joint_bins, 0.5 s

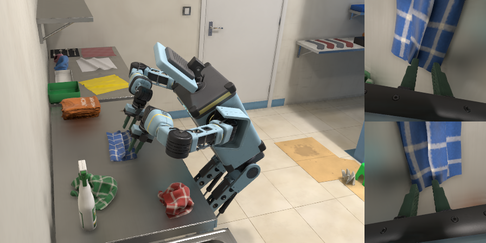R joints 134 38 -94 129 74 -87 0, 468 -127 943, 45 0 -89, 89 3 45, 25. L joints 134 36 -94 126 -107 84 2, 481 107 943, 46 -5 -89, -89 -1 -46, 25. Torso joints 349. Base. Camera 737 1601 1887, -28 -84 -46, -95 30 3

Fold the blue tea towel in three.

144 127 148 106 191 112 105 123 146 130 146 113 194 142 108 124 127 128 128 128
